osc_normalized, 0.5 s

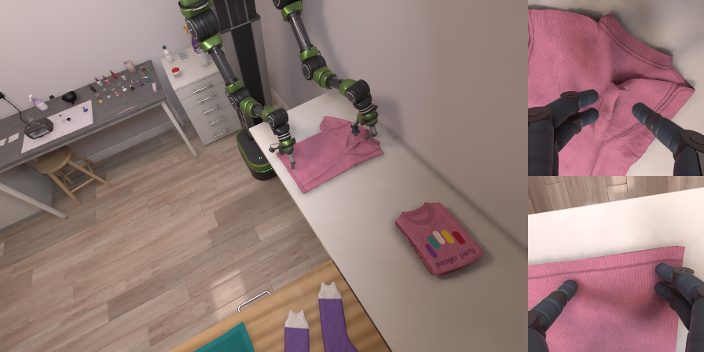R 659 -114 18, 0 0 -100, -100 4 0, 86, tips 0 -52 146, 12 51 147, -12 51 147. L 755 246 69, 0 0 -100, 94 35 0, 36, tips 0 27 144, 12 -28 145, -12 -26 146. Base. Camera 1329 -405 1009, -54 12 -83, 42 89 -15

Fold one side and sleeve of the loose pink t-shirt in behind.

[0.000, 0.000, 0.000, 0.000, 0.000, 0.000, -0.36, 0.000, 0.000, 0.000, 0.000, 0.000, 0.000, 0.000, 0.000, 0.000, -0.003, -0.072, -0.198, 0.000, 0.000, 0.000, 0.29, 0.000, 0.041, 0.014, 0.000, -0.034, 0.007, 0.000, -0.034, 0.008, 0.000, 0.000, 0.000]
